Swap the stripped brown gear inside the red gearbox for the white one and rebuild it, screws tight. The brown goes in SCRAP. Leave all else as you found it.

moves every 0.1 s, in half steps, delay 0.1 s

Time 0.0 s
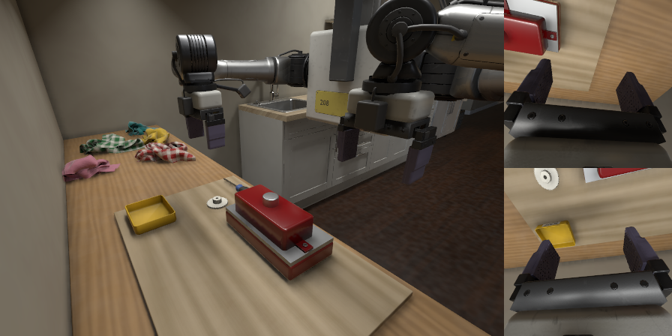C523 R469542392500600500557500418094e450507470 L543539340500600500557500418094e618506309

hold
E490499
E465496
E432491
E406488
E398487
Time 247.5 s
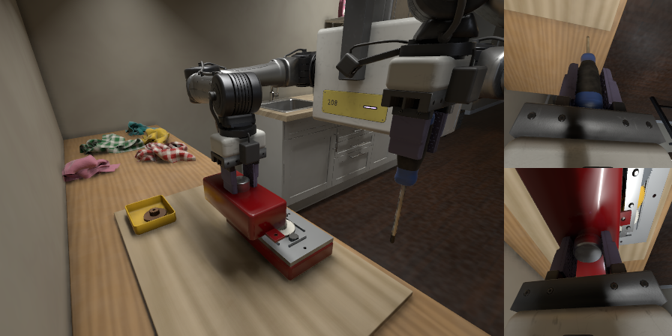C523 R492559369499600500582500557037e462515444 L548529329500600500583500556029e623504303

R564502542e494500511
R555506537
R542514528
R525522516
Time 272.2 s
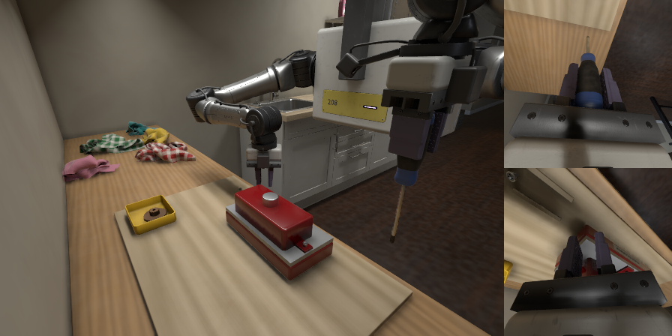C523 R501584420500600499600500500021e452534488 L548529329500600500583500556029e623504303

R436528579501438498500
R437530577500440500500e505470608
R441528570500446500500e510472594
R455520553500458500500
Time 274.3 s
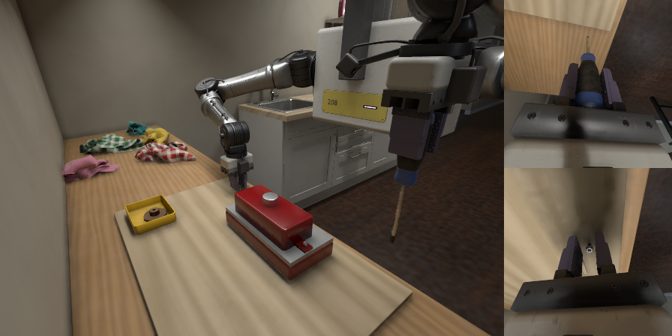C523 R482599442501600500583500556021e455531516 L548529329500600500583500556029e623504303

hold
hold
R500500500502500501478
hold
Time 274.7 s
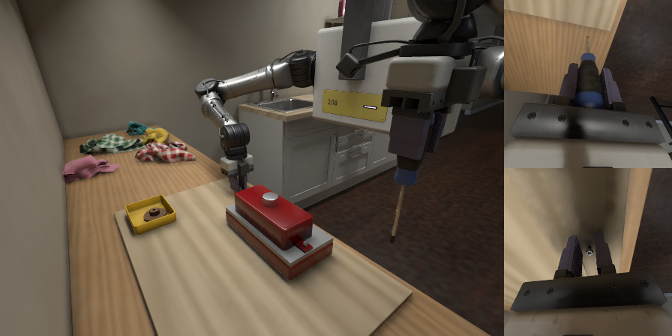C523 R482600442500600500583500556021e455532515 L548529329500600500583500556029e623504303

hold
hold
hold
hold
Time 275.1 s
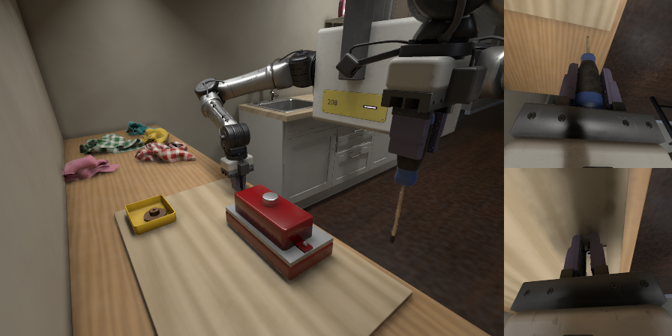C523 R482600442500600501583500556010e455532515 L548529329500600500583500556029e623504303

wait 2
R500498500
R500492500
R500482500
R499474497
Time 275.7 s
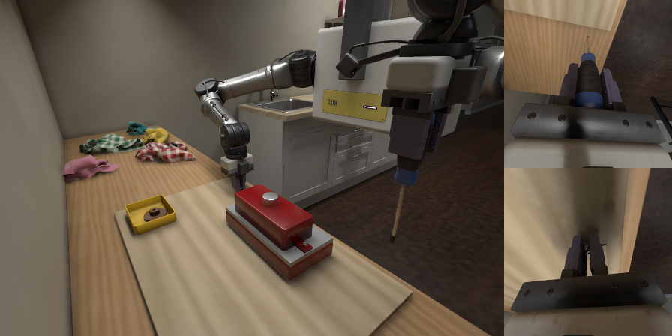C523 R483598442500600501583500556009e455531515 L548529329500600500583500556029e623504303

R502468485
R504464468
R507464442
R508464420
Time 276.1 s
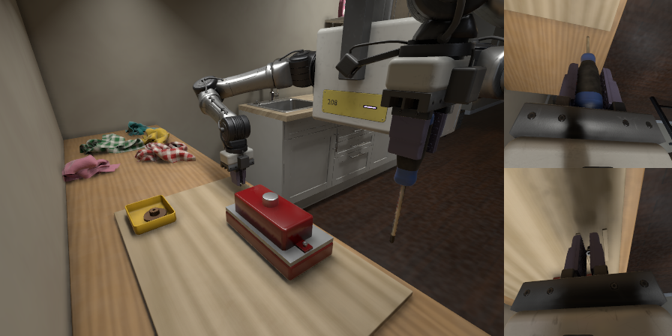C523 R483591436500600501583500556009e453529509 L548529329500600500583500556029e623504303

R511466406e484490400
R512466399
R512466399
R513470407497500501500
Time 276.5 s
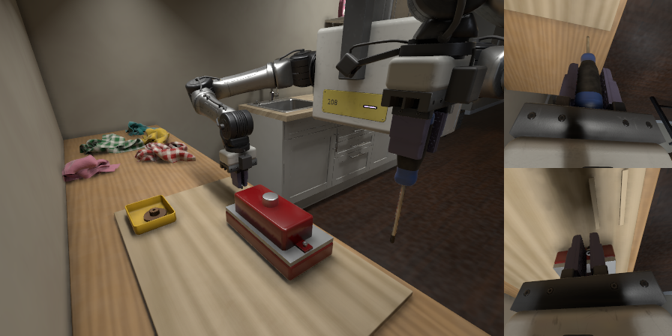C523 R486584416500600501583499556009e451527488 L548529329500600500583500556029e623504303

R509478425
R507490447
R503502470
R501512489
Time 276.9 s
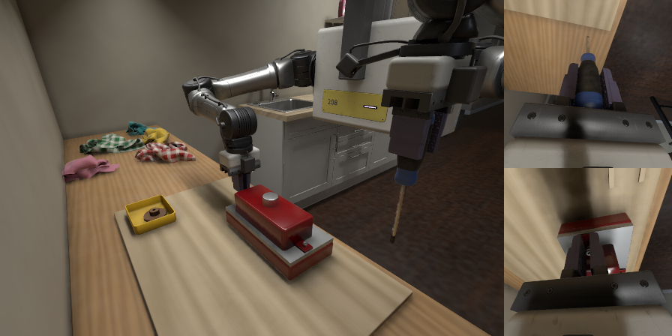C523 R487582404500600500583500556009e452527477 L548529329500600500583500556029e623504303

R500518500
R500518500
R500516500
R500514500
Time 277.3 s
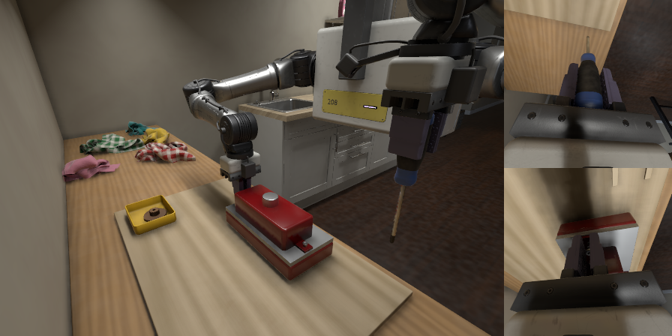C523 R487585403500600500583500556009e452529476 L548529329500600500583500556029e623504303

R500512500
R500508500
hold
hold
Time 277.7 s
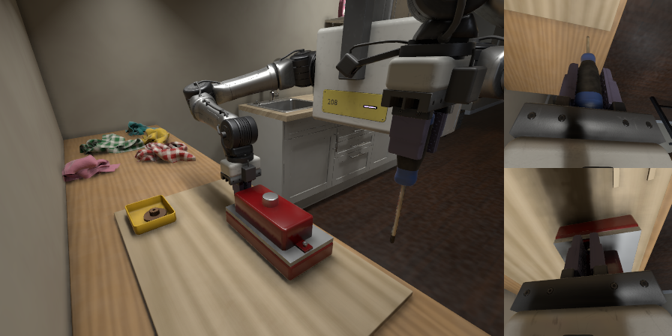C523 R487587403500600500583500556009e452530477 L548529329500600500583500556029e623504303

hold
R500502500 L491504509
L480510519500502500500
R499504502 L464518533
R499504502 L450524545500504500500
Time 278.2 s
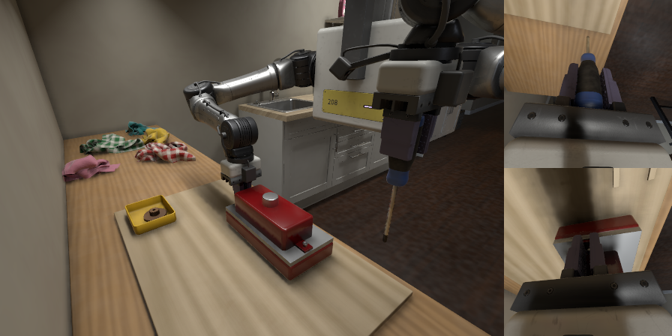C523 R487587403500600500583500556009e452530477 L545531332500600500583500556029e618505303

R500506500 L440528554500504500500
R500504500501500498512 L436530558500504500500
L436532558500504500500
L438532559500506500500
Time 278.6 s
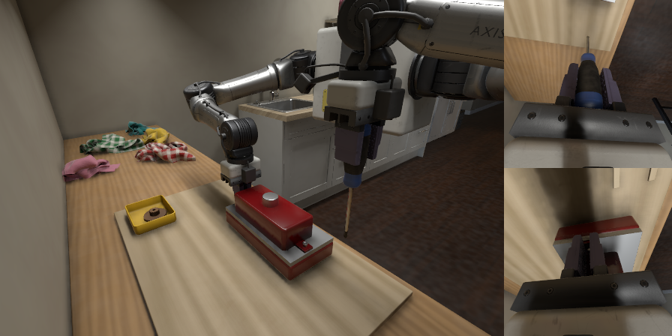C523 R487588403500600500583500556011e452530477 L532537344501600500585500553029e601507303

L444536556
R500500500 L452538549502504501500
L466532536e456510510
L480524523499502502500
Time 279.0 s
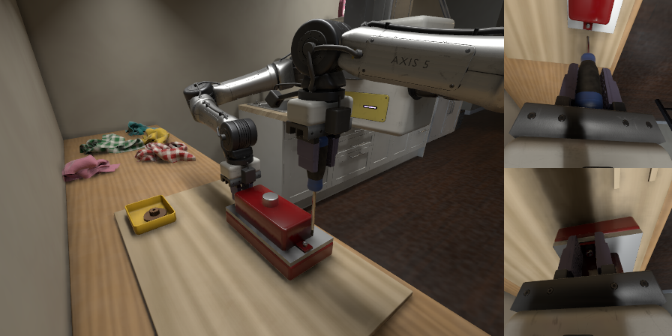C523 R487588404500600500583500556021e453531477 L522544354500600501586499551029e587510306

L491512511499502502500
hold
hold
hold
R500494500
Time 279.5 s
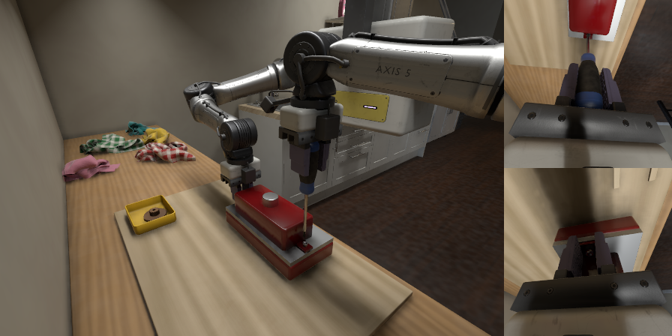C523 R487588403500600500583500556021e453531477 L521546355500600500587500550029e586510307

R500484500
R497470501
R495460504498500499512
R485456515493500496500
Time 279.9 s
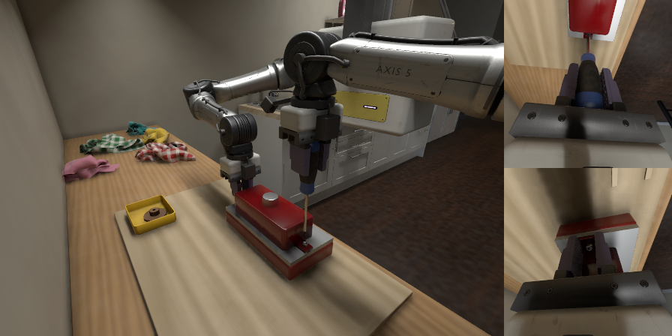C523 R487583404501600500583500556021e452528477 L521546355500600500587500550029e586510306

R474460527484500491500e489476565
R457464545476500485500
R445466559470500479500
R437468568465500476500
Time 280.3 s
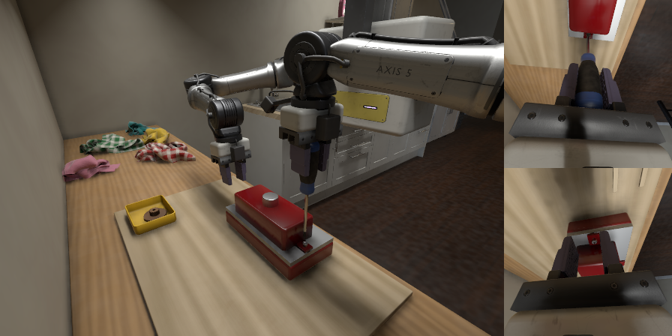C523 R479575412510598485583500556033e450525497 L521546355500600500587500550029e586510306

R435470567463500475500 L500500500
R435470567463500475500
R435468567463500475500
R436468565465500476500
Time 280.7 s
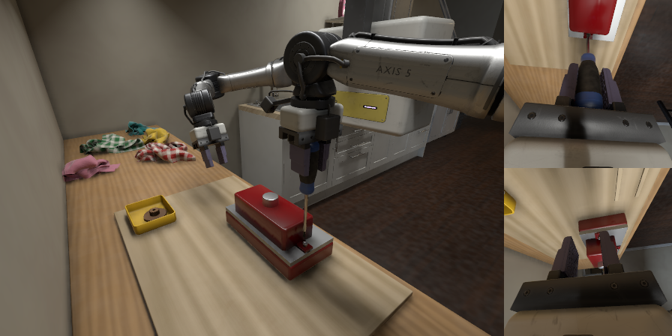C523 R466568426527588460583500556033e457524526 L521546355500600500587500550029e586510306

R444472560469500478500
R457480545476500485500
R473486528483500489500
R486494513
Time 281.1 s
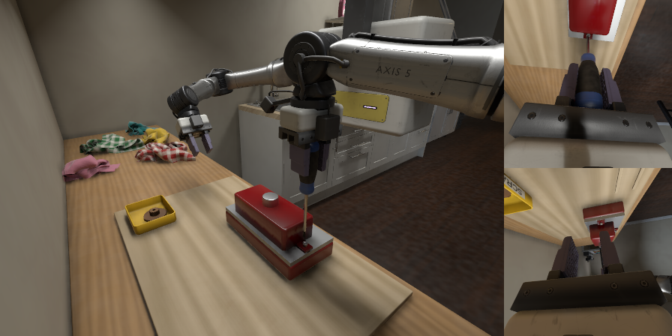C523 R457564436537575446583500556033e463523539 L521546355500600500587500550029e586510306

hold
hold
R501500498
hold
hold
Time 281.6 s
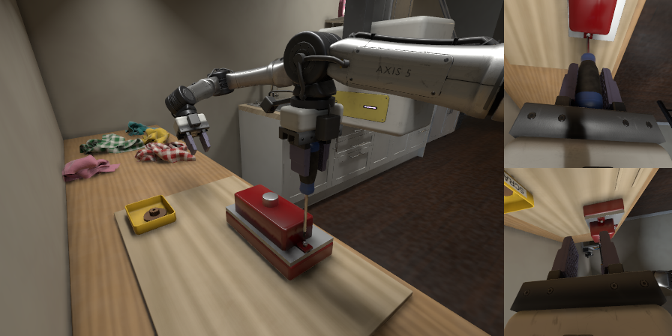C523 R456564436538575445583500556033e463523539 L521546355500600500587500550029e586510306

L503504499
L504508497
L503512499
L502512501
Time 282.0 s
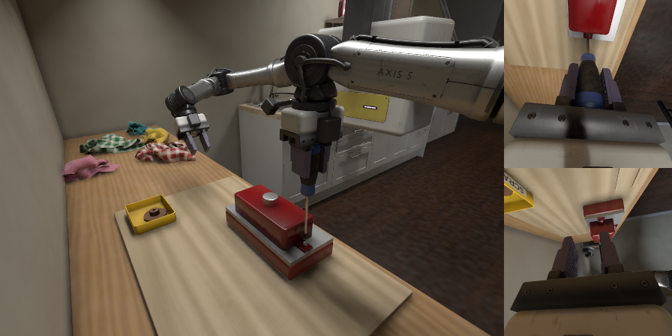C523 R456564436538575445583500556033e463523539 L521547355500600500587500550029e586511306

L500512500
L501510498
L501510498
L500508500
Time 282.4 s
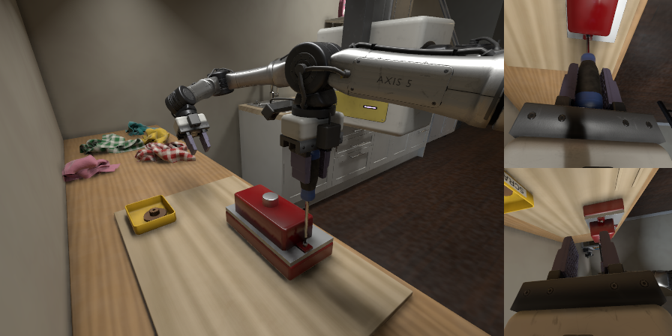C523 R456564436538575445583500556033e463523539 L521550355500600500587500550029e587513306

hold
hold
L500504500500548500500
L500506500500598500500
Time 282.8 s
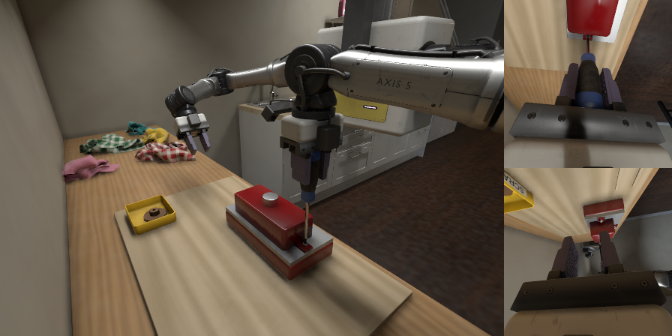C523 R456564436538575445583500556033e463523539 L521550355500600500591500540029e587513306

L502506501500624500500
L502506501500626500500e503500499
L502506501500626500500
L500506500500626500500
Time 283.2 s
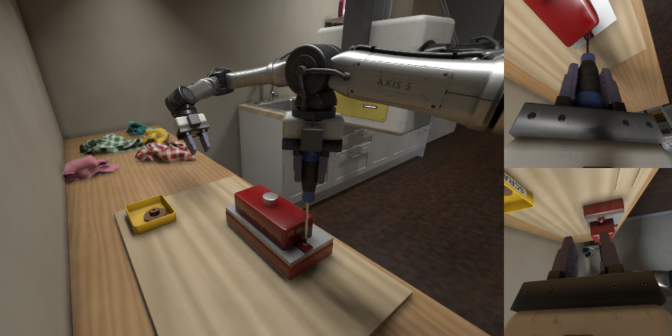C523 R456563436538575445583500556033e463522539 L521550355500600500590500456029e587513306

L500506500500626500500
L500506500500626500500
L502506501500626500500e500502500
L500506500500626500500
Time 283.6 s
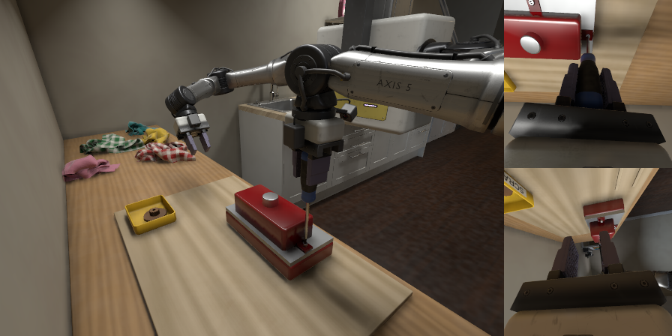C523 R456564436538575445583500556033e463522539 L521550355500600500524500403029e587513306

L502506501500626500500
L502506501500626500500e500500500
Re499494502 L500506500500626500500
L500506500500628500500
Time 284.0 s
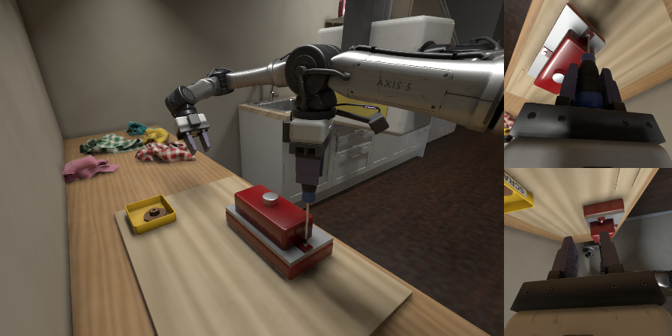C523 R456564436538575445583500556033e463522539 L521550354500600500440500420029e587513306

L500506500500628500500
L500506500500626500500
L500506500500626500500e500502500
L500506500500626500500
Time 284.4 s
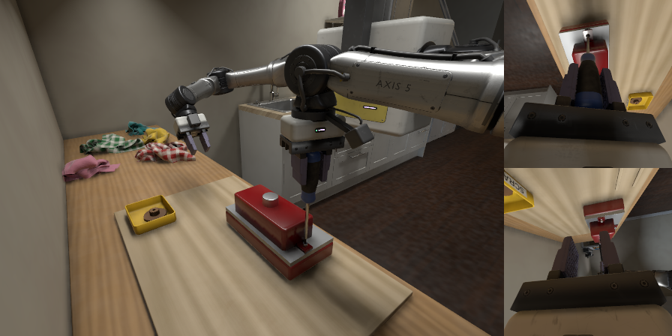C523 R456564436538575445583500556033e463522539 L521550354500600500400500496029e587514306

L500506500500626500500
L500506500500626500500e500500500
L501506503500626500500
L501504503500618500500
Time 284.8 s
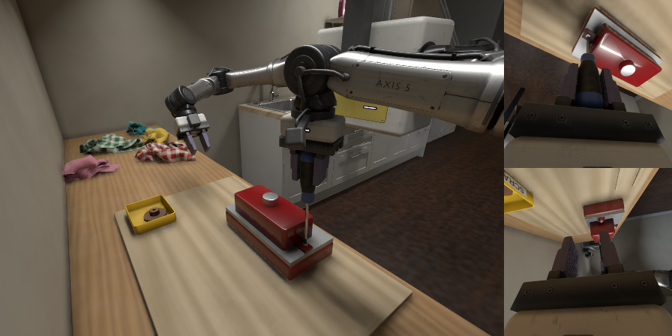C523 R456563436538575445583500556033e463522539 L521550354500600500433500574029e586514306

L502496501500578500500
L500488500500524500500
L500486500500458500500
L500492500500408500500e500492500
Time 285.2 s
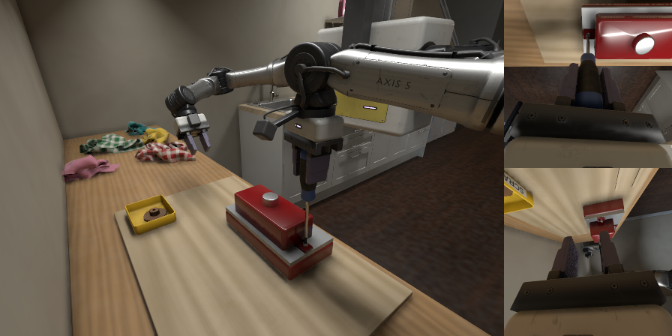C523 R456564436538575445583500556033e463522539 L521548355500600500451500587029e586513306

L500498500500382500500e500492500
L501500498500376500500
L501500498500374500500
L500498500500376500500
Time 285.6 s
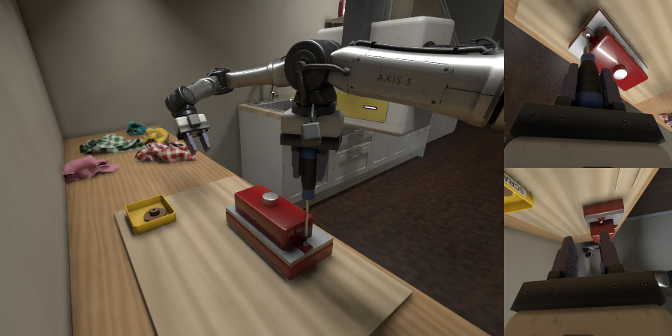C523 R456564436538575445583500556033e463522539 L521548354500600500402500520029e587512306

L499500502500376500500e497494501
L502500501500376500500
L503500499500376500500
L500498500500374500500
